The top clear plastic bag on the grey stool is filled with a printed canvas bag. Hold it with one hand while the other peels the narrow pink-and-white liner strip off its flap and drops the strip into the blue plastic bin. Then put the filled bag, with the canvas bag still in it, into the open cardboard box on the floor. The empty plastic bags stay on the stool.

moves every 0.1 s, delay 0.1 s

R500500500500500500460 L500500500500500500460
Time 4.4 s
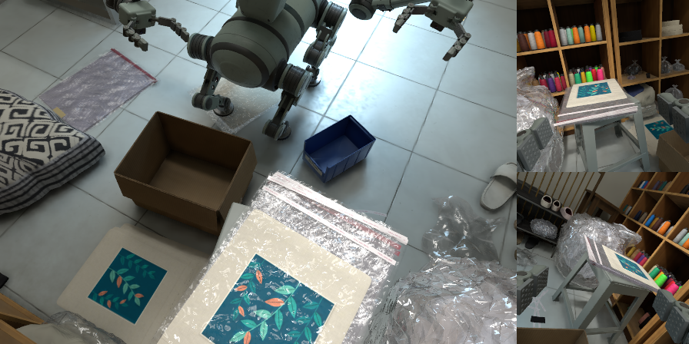C559 R439652444568507427432467434116e396664572 L588632419437507422422491562116e584676522

R500500500500500500460 L498500495500499497460
R500500500500500500460 L495499488500497492460
L491497477499494484500
R500500500500500500460 L488497467498491477500
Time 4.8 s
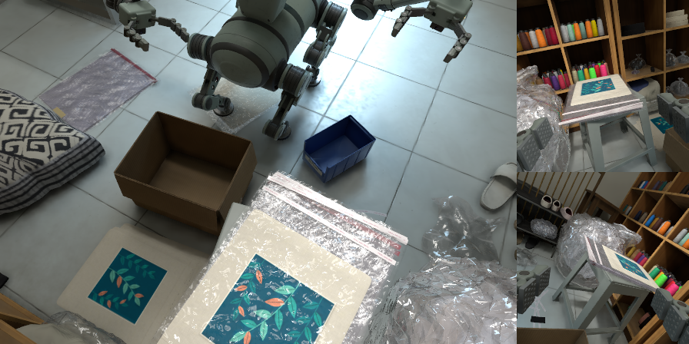C559 R439652444568507427432467434113e396664572 L586631416439510421421495561116e585676521

R500500500500500500460 L486497462497488473460
R500500500500500500460 L486497463494486472460
R500500500500500500460 L487498466491486473460
R500500500500500500460 L489499468489486474460
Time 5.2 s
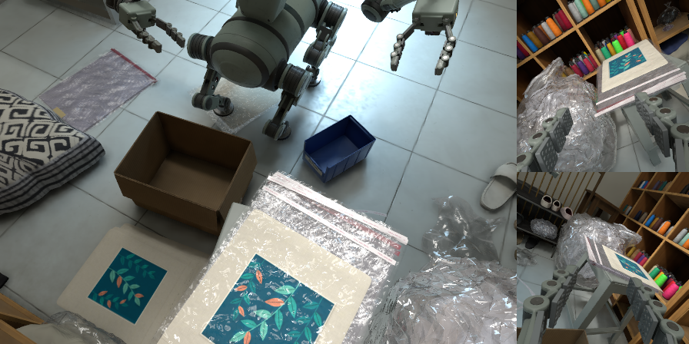C559 R439652444568507427432468434054e396664572 L580630398465526410417536543074e592673515

R500500500500500500468 L489500471488486474460
L489501473487487474462
L489503475486489474500
L488504476485491474500
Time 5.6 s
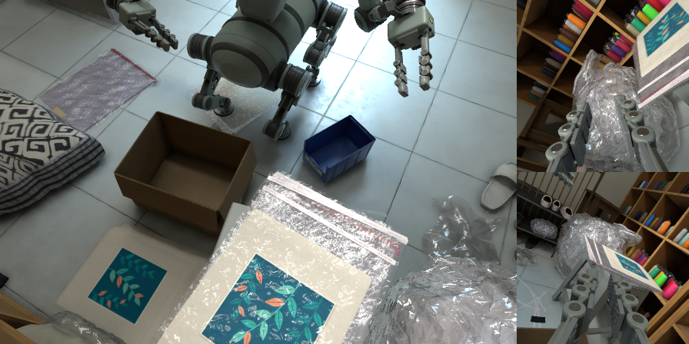C559 R439652444568507427432468434015e396664572 L575630385493517402433572517023e586678508

L488506477485494473500
L488509477485496472500
L488512478485499472500
L488514479486502472500
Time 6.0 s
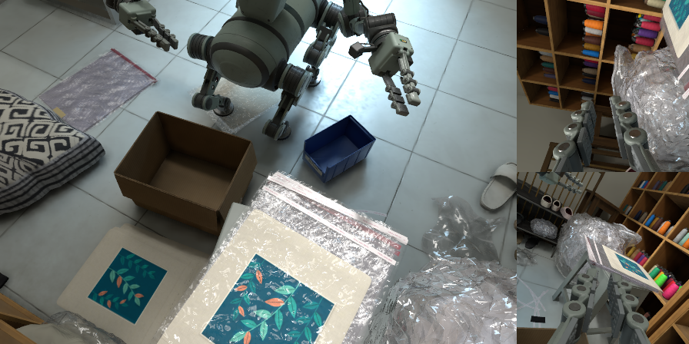C559 R439652444568507427432468434015e396664572 L570633375504494400468594493020e573683507

L489515481487506472500
L490516482488510473500
L492516482488514475500
L493516483489517476500
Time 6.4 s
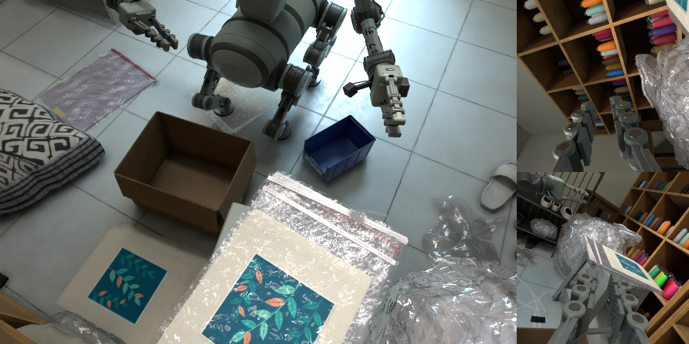C559 R439652444568507427432468434015e396664572 L565640366486475404507596474020e583679507

L495514486491519477500e560459475
L497512487492520477500
R502500497 L498511488492520477500
R504501493501501500500 L500509489492520477500
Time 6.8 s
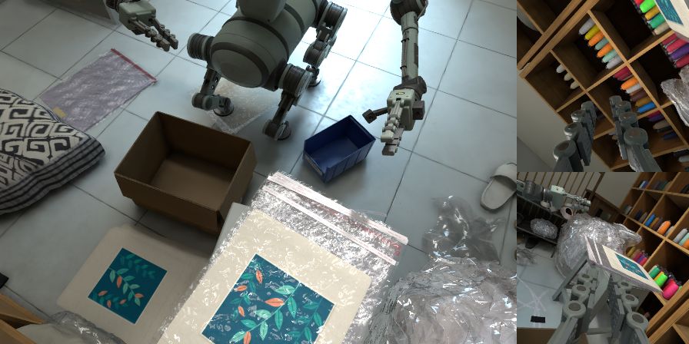C559 R439652443568507427432468434015e396664572 L563646360450473418529584455020e608662496

R509502486504502501500 L502508491493519477500
R515502478506503501500 L503507491493518476500
R519502472506504501500 L504506491492518475500
R520503469507504501500 L505505492493517474500
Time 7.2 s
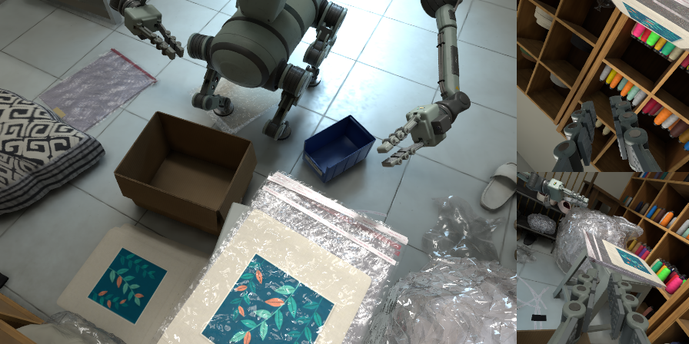C559 R444653436565512425431471434015e393663565 L564650356421488439541564435020e620643479

R521503468507504501500 L506505493494515474500
R521503468507504501500 L507504493494513473500
R522503468508504501500 L507504492494513472500e497467472
R522503468508504501500 L508504492495513472500e493476474
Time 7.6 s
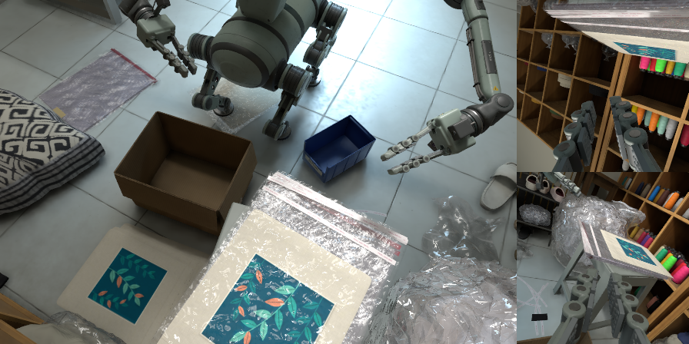C559 R454654421561521424427477435015e392664549 L567652353411518459545539420020e622625463

R521504469508504501500 L509504492496511472500e490491478
R520504470507504501500 L508504491496510473500e487499478
R520503470507504502500 L507505490496511473500e484498477
R520503470507505502500e526506462 L506505490496511473500
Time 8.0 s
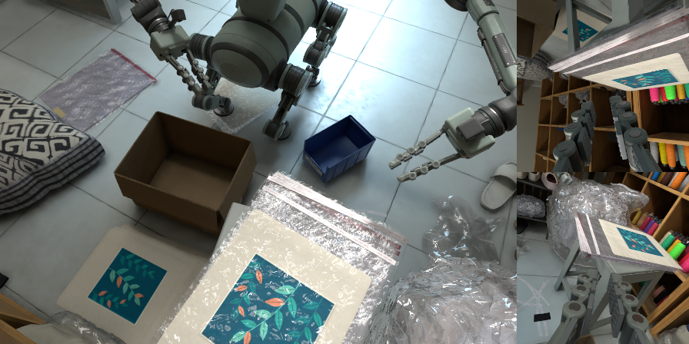C559 R463656408556531423424483437015e399667531 L571654349420553472541515410020e618620452

R520503469507505501500e536509463 L505503488496512473500
R521504468507504501500e544510464 L504503487495513472500
R522504468508504501500e539502464 L503503486494513472500
R522503469508505501500 L501503486494513472500
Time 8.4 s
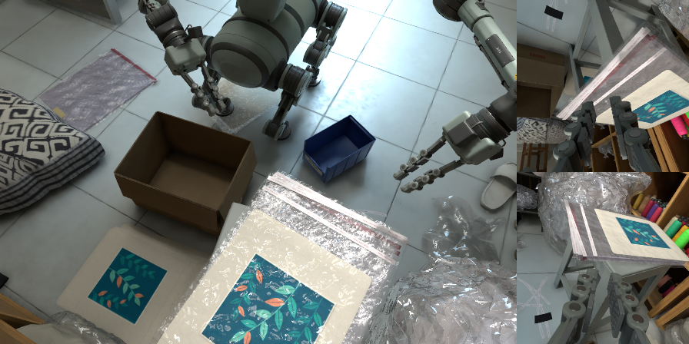C559 R471657395551539424421487440015e414671514 L573656345440578481527497404020e609618441

R521503469507505501500 L500504486493513472500
R521503468507504501500 L499503485492514472500
R521503468507504502500 L498503484493514473500
R521504468507504502500e523480467 L497503483493513473500
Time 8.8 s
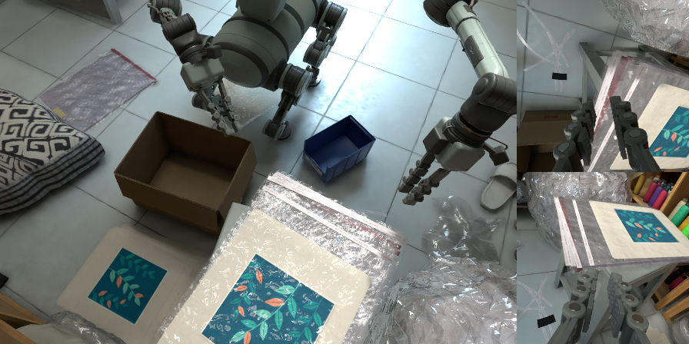C559 R482658379545550426417493445015e427666498 L573657338479596481498480402020e600616433

R522504469507504501500e523478468 L497503484493512472500
R522504469508505501500e525475469 L496502484494512471500
R520505470507505501500 L495502483495512472500
R518507472505503501500 L495501482496511472500
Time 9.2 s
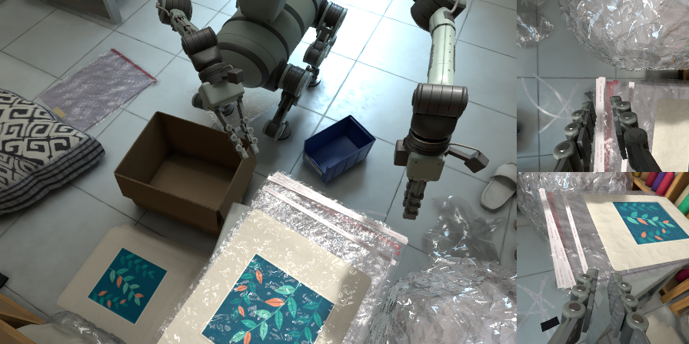C559 R492660365540559430414498449015e438656484 L572658330516595473469478407020e592615427

R515509476504502501500 L495501483497509473500
R512510481503502501500 L495502484498509475500
R509512484502502500500 L495505484499508478500
R507515486 L495511483499506482500
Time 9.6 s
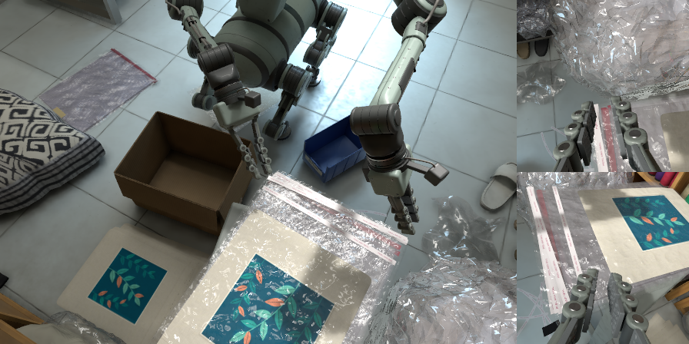C559 R498664355537564432412500452015e448646475 L570659323547581465450492414020e580615421

R506516488 L496517484500504487500e473502492
R506517489 L497521486500502493500e476500493
R505516490 L498520487e479502496
R505513492e504487493 L499519490e484502496
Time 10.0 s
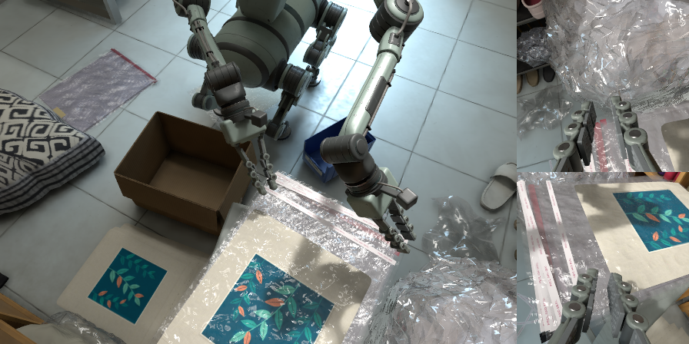C559 R501671350536564433412500453015e453642472 L568666316559572462445501417020e568616417

R502509494e498489494 L499514493
L499507497
hold
L501500500
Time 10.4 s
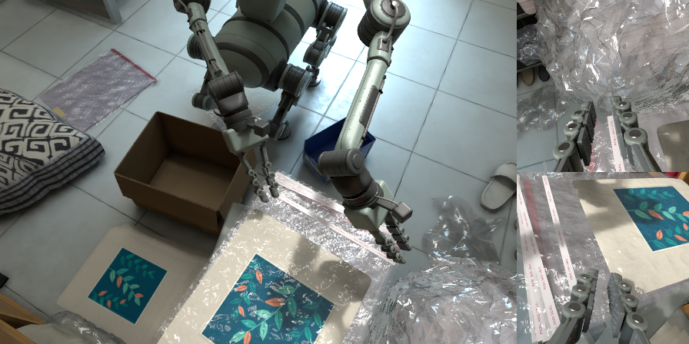C559 R502675348536564432412500453015e454638470 L568671313558572462445500417020e561617416

hold
hold
R500502500
R500507500
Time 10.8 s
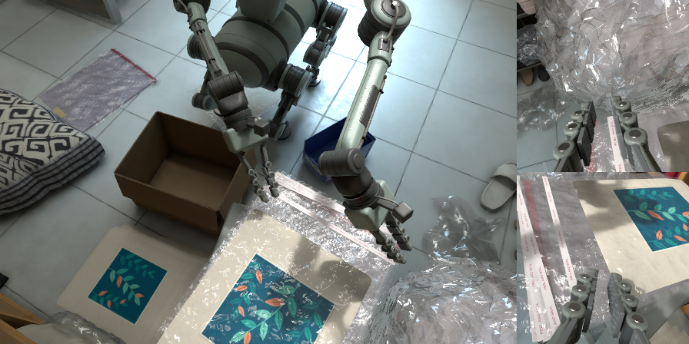C559 R502675348536564432412500453015e454638470 L568671313558572462445500417020e562617416

R501510500
R500509500
R500505500
R500503500
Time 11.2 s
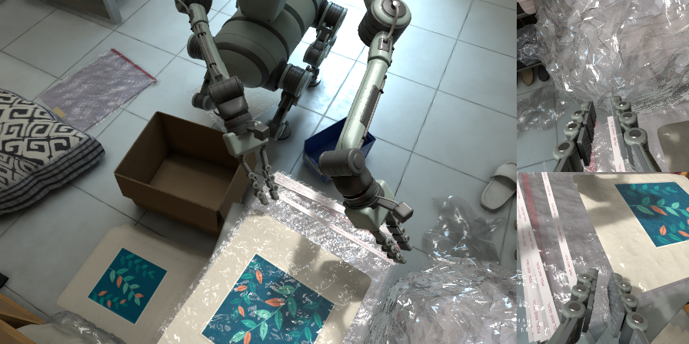C559 R502678348536564432412500453015e455638471 L568671313558572462445500417020e562617416

R500504500
R500504500
R500504500
R500503500
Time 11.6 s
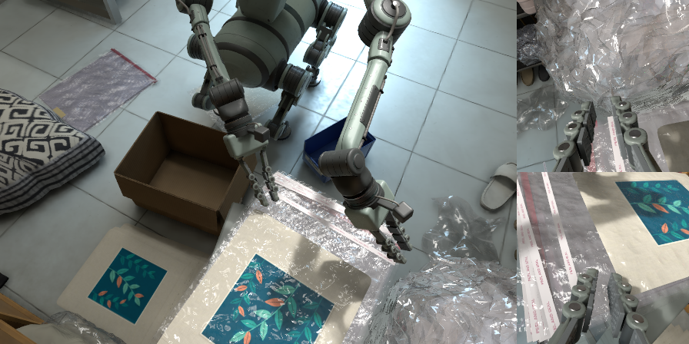C559 R502680348536564432412500453015e455638471 L568671313558572462445500417020e562617416

R500503500
hold
hold
Re495496498
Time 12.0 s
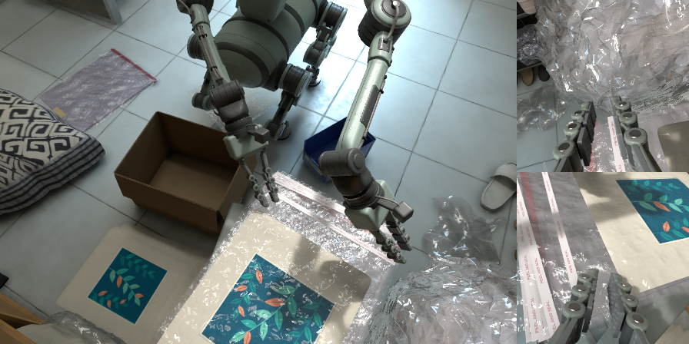C559 R502681348536564432412500453015e456638471 L568671313558572462445500417020e562617416

R499501500
R499503500
R500504500
R500505500
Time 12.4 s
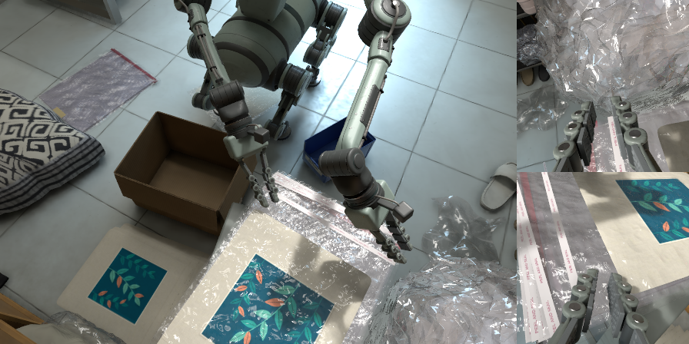C559 R502681347537564432412500453014e454637470 L568671313558572462445500417020e562617416

R500506501
hold
hold
R499506500
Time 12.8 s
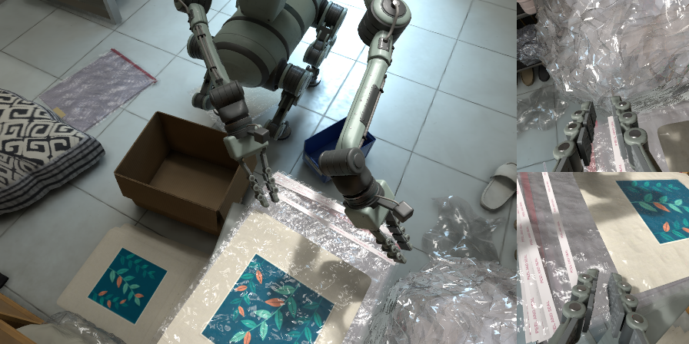C559 R502681348537563432412500453014e454638470 L568671313558572462445500417020e562617416

hold
hold
hold
L501505498
L501509495
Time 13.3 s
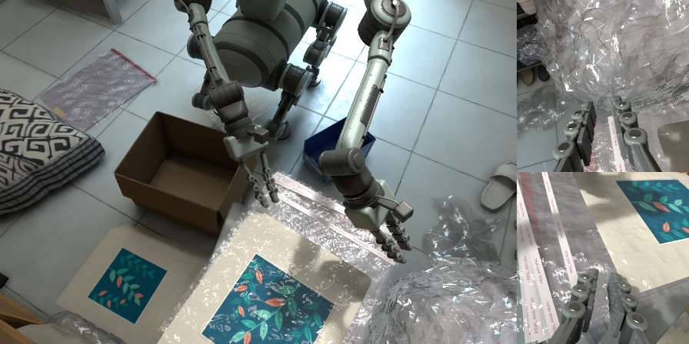C559 R502681347537563432412500453014e455638470 L568671313558572462445500417020e562617416

L501510494
L501509495500501500500
L501507497
L500506499
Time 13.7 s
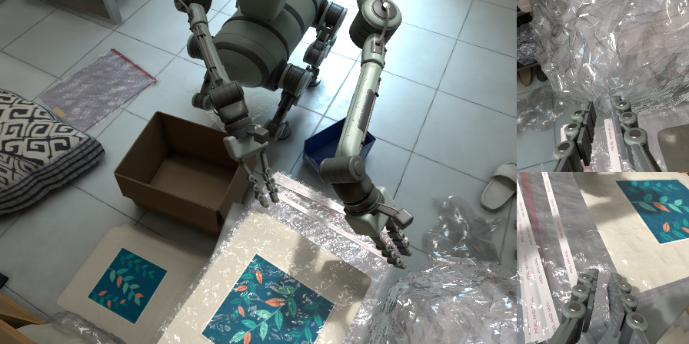C559 R502681347537563432412500453014e455638470 L569674311558572462445500417020e557618415

hold
hold
hold
L500502500
hold
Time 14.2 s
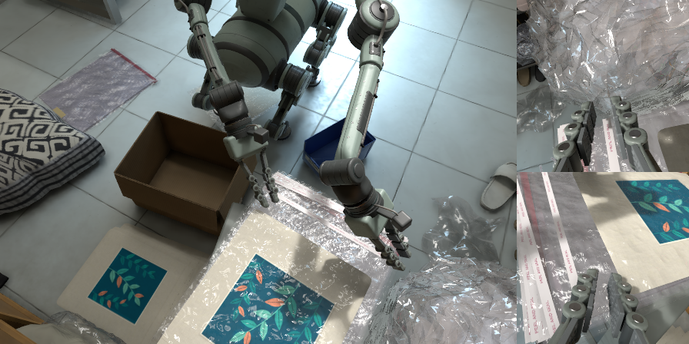C559 R502681347537563432412500453014e455638470 L569676311558572461444500417020e556618415

L500502499
L500502499
L500502500
hold
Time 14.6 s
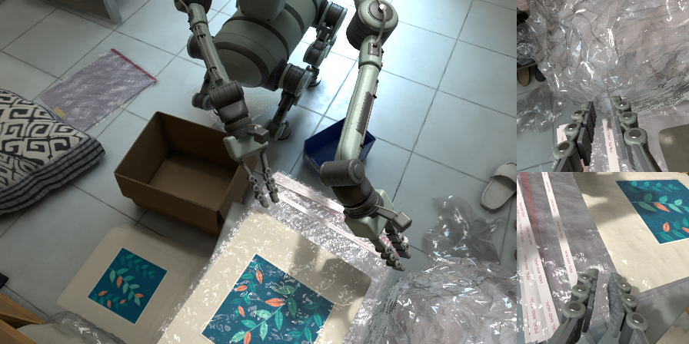C559 R502681347537563432412500453014e455638470 L569676311558572461444500417020e556619415

hold
hold
L500502500
hold
L500502499
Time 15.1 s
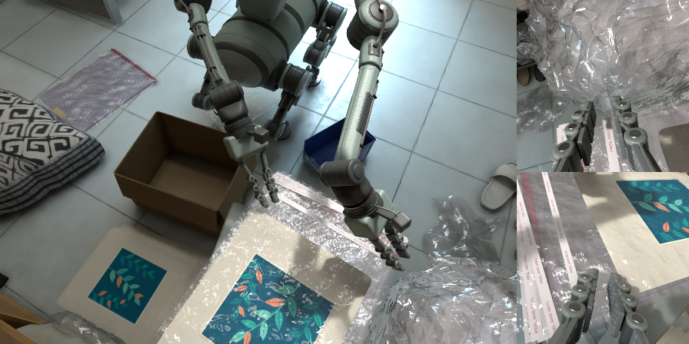C559 R502681347537563432412500453014e455638470 L569676311558572461444500417020e556619415

L500502499
R499507501
L500502500
R499506501 L500503500
hold
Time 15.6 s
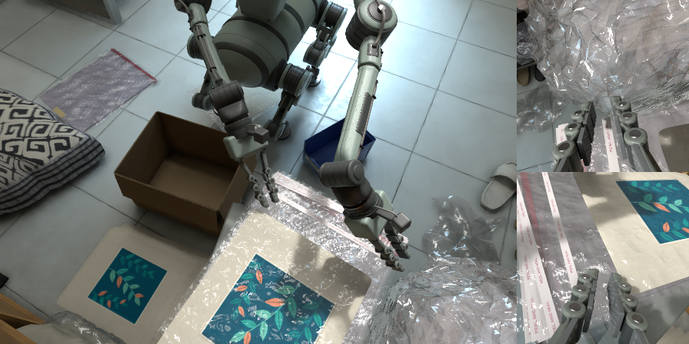C559 R502681347537563432412500453014e455638470 L569677311558572461444500417020e555619415

R499507501
L500502500
L500503500
hold
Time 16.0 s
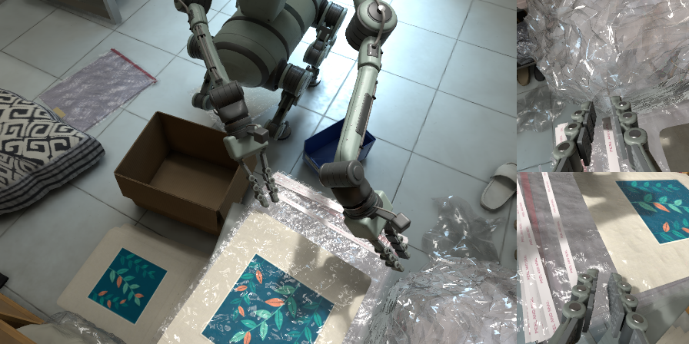C559 R502681347537563432412500453014e454638470 L569678311558572461444500417020e555619415

L499502499
L499502499
L500502500
L501503500
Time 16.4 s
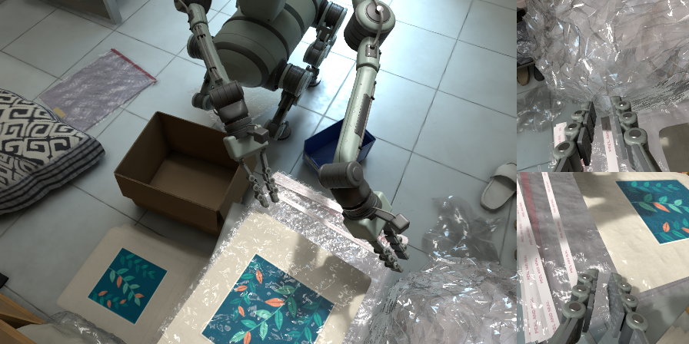C559 R502681347537563432412500453014e454638470 L568678311558572461444500417020e555619415

hold
L499502500500500500480
hold
hold
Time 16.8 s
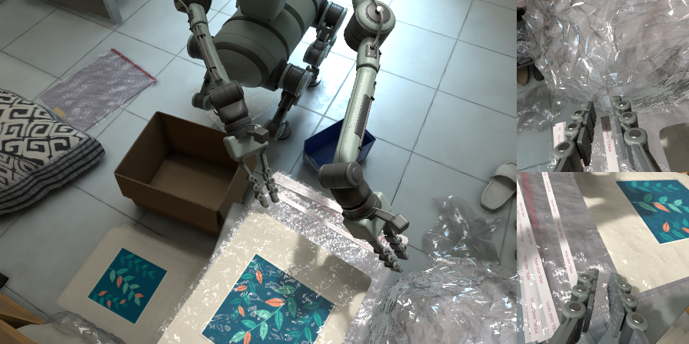C559 R502681347537563432412500453014e454638470 L568679311558572461444500417020e555620416

hold
hold
hold
hold
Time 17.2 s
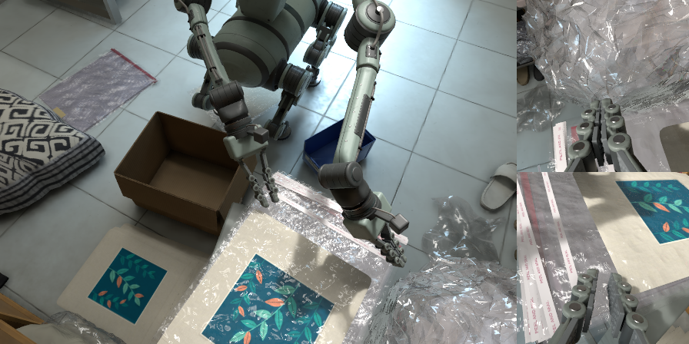C559 R502681347537563432412500453014e454638470 L568679311558572461444500417000e555620416

hold
L500502499500500500520
hold
L500501500
hold
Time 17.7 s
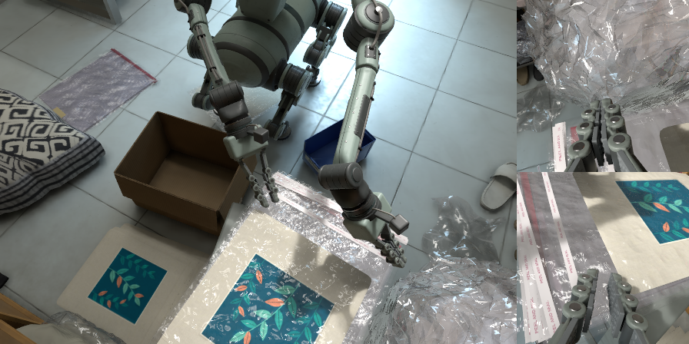C559 R502681347537563432412500453014e454638470 L569679311558572461444500417000e554620416

hold
hold
hold
hold
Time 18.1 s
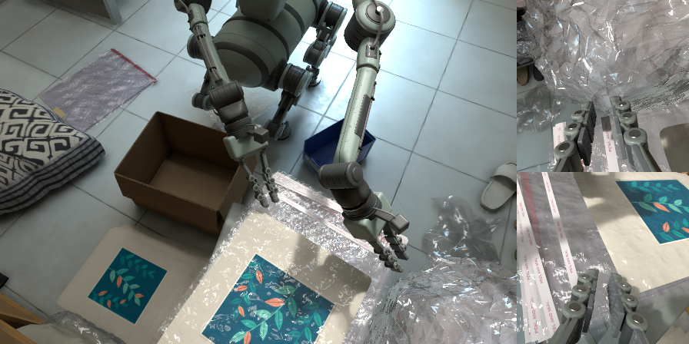C559 R502681347537563432412500453014e454638470 L569679311558572461444500417020e555620416

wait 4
L500502500
L500505500
L500507500
L500507500
L500506500
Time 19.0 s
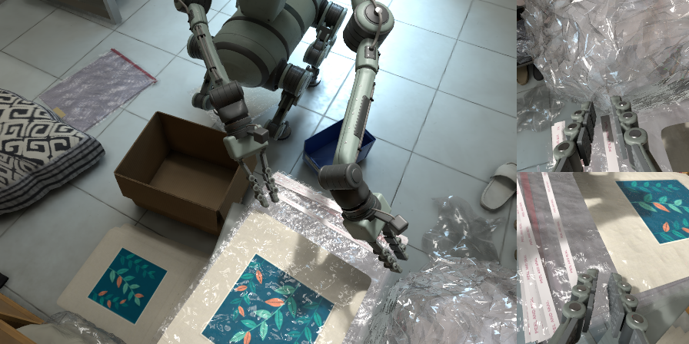C559 R502681347537563432412500453014e454638470 L569680311558572461444500417020e554620416

L501505500
L501504499
hold
L500503500
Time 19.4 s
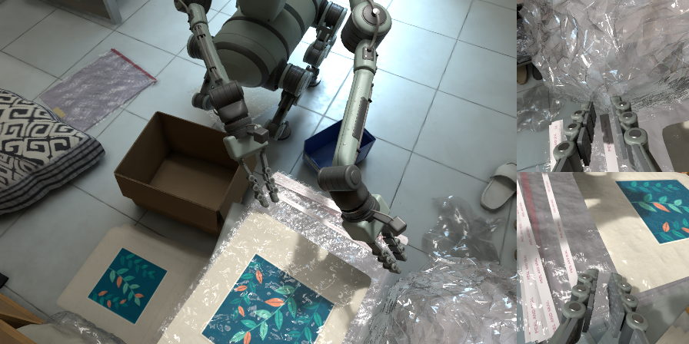C559 R502681348537563432412500453014e454638470 L569681311558572461444500417020e553621416

hold
hold
L500503500500500500480
hold
hold
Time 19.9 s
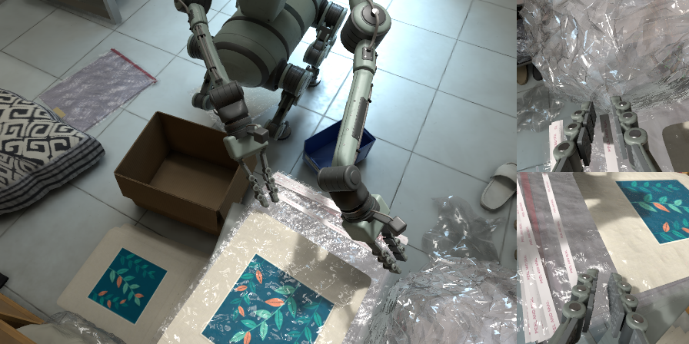C559 R502681348537563432412500453014e454638470 L569681311558571461444500417020e553621416

hold
hold
hold
hold
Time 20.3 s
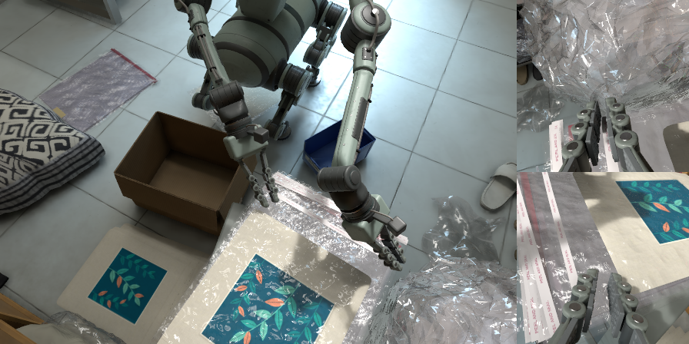C559 R502681347537563432412500453014e454638470 L569682311558572461444500417001e553621416

hold
hold
hold
L498495501
L495489503500501500500e517492500
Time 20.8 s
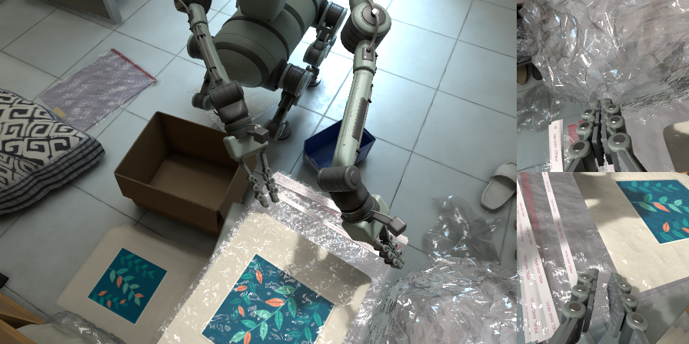C559 R502681347537563432412500453014e454638470 L568682311558572461444500417000e553621416

L493483505500502501500
L491480506501502501500
L492481505
L494487504501501500500
